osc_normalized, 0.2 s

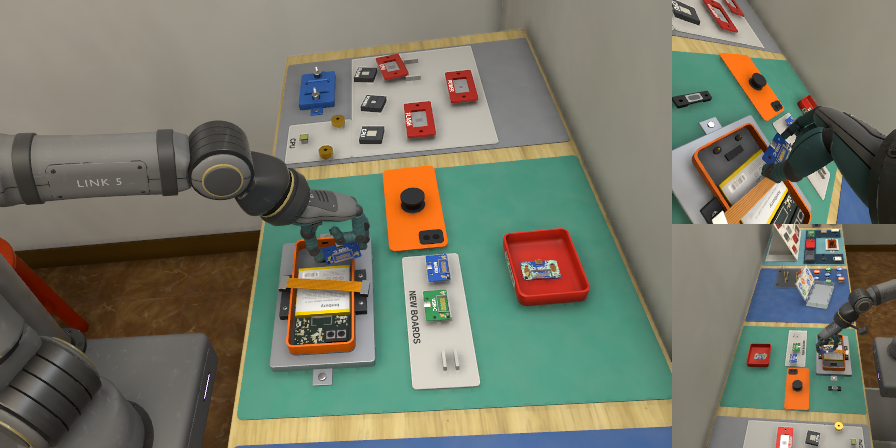R 408 172 66, -1 0 -100, 96 27 -1, 28, tips 12 12 105, 12 68 106, 5 36 60. Camera 493 -332 611, -12 70 -70, 99 3 -14

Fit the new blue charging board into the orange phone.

[-0.096, 0.107, -0.037, -0.004, -0.004, -0.192, 0.38, 0.000, 0.000, 0.000, 0.000, 0.000, 0.000, 0.000, 0.000, 0.000]
